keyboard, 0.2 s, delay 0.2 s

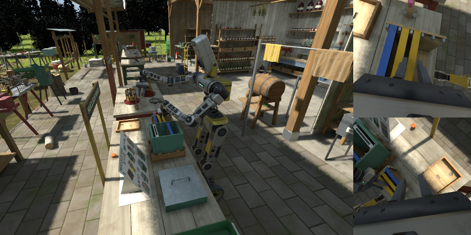R -330 543 1500, -12 87 -47, -96 1 26, 32. L -135 733 1445, -14 83 55, 97 0 25, 27. Base. Camera 901, -1 46 89, 100 1 0

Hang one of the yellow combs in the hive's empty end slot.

L> a1 f10 w2
